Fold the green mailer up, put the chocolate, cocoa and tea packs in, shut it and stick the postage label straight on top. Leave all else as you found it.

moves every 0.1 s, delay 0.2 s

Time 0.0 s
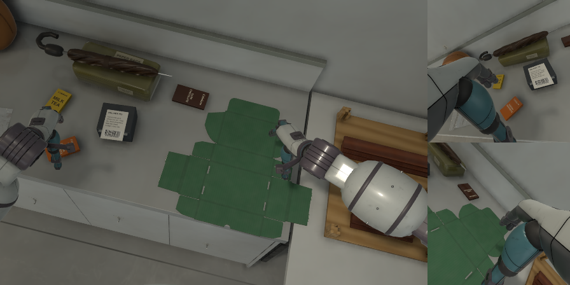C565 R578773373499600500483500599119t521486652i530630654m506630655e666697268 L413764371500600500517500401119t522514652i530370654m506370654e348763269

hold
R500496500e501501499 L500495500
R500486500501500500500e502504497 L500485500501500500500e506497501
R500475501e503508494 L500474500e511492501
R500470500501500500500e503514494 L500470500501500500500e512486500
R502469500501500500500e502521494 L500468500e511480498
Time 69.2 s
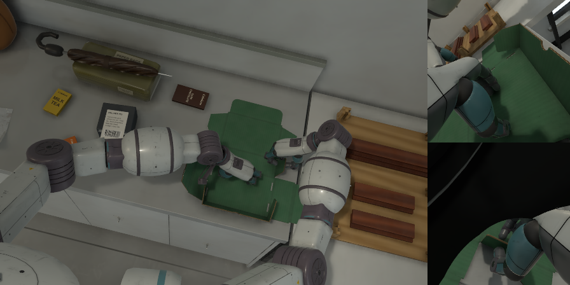C565 R592827384497599489404500527006t524539633i526577635m509554593e583764285 L552827372503599513401501516071t521486653i529394654m506395654e416756349

Rt500502500i500495500
Rt500503500i500495500
Rt500504500i500495500
Rt500504500i501495500
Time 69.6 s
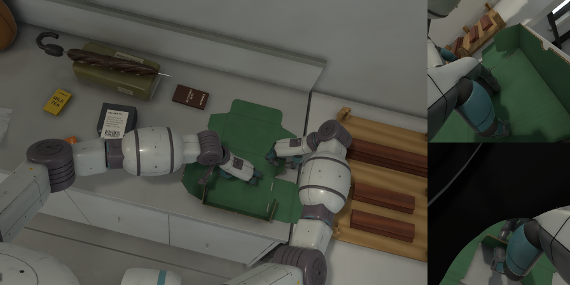C565 R592827384497599489404500527001t524541633i527571636m509554593e583764285 L552827372503599513401501516071t521486653i529394654m506395654e416756349

Rt500501499i500498499
Rt501507497i501494496m500500498
Rt502514493i503488492m500499496
Rt503519490i504484489
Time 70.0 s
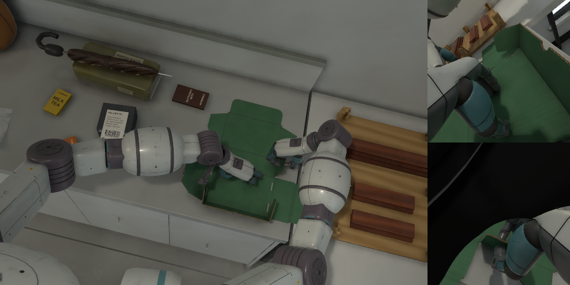C565 R592827384497599489404500527000t524544633i528566634m509555592e583764285 L552827372503599513401501516071t521486653i529394654m506395654e416756349

R501501500501500500500m500500496
R499497494507500498500t503520489i504483489m500500496
R497492487513500496500
R495490481516500495500m500500496
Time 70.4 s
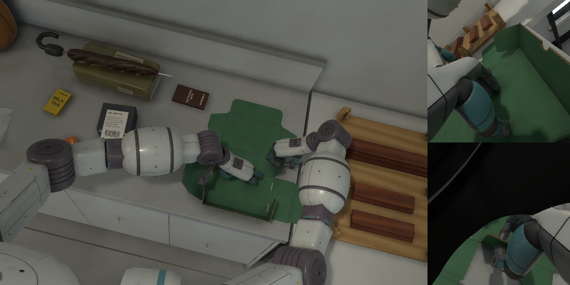C565 R591827384498600493404500526000t525545632i528565634m509556589e584765282 L552827372503599513401501516071t521486653i529394654m506395654e416756349

R495492479517500495500
R495495480517500496500 L496516503501500501500
R495497480517500496500m500500496
R495501480517500496500
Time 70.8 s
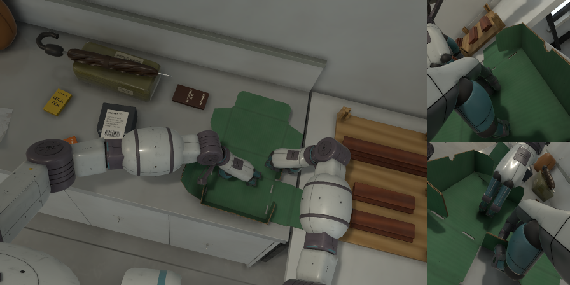C565 R589823377505598517403500526000t524544633i528564634m508557587e587768259 L552827371504599513402501518071t520486653i531394654m506395654e416757349

R494505479517500496500
R495510479517500496500m500500497
R495514479517500495500 L497512504
R496518481517500495500 L497493504t501504501i499500501m500499501
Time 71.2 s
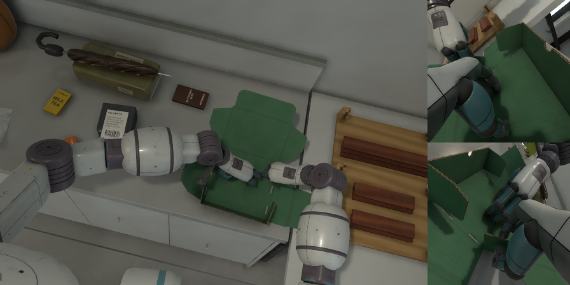C565 R588822370511590542403500526000t524545633i528564634m509559583e583773238 L552827371504599513402501518071t520485653i531394654m506395654e416756349

R497520484516500496500m500498498 L497471504501498501500t501506501i499499501m500497501
R499517491510501497500 L500452500500495499500t500505500i500498500m500497500e489481513
L499450491499492497500t500497500i500502500m500502500
R502511500m500498499 L494466476497489495500t501493500i500506500m500507500
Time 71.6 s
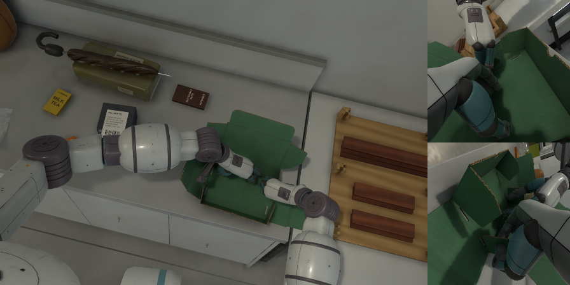C565 R586825364516578560404500526000t524545632i528564634m509558580e573780222 L551816371503599514401501514077t521491653i530393655m506393655e413753353

L489483461496486494500t501489500i500509500m500510500
L486495451496484494500t500490500i500511500m500511500
L486499447497484493500t500497500i500505500m500505500
L487502447497485493500t500498500i500505500m500504500
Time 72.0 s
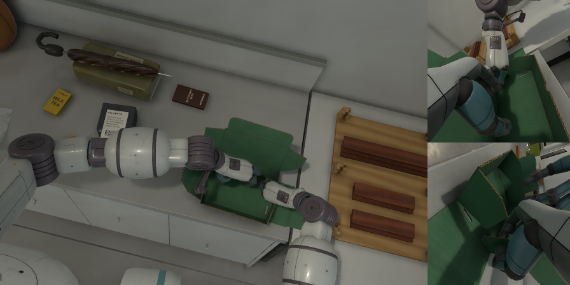C565 R586826364517578561404500526000t524545632i528564633m509557578e573780222 L547805357510599511401510495059t522481653i530402655m506402655e402759350

L487502448496485493500t500498500
L487506449496484493500t500496499i500505499m500503499
L487514452497485494500t499500500i500501500m500501500e486544453
L492531466498489496500t500499500i500501500m500501500e488535459
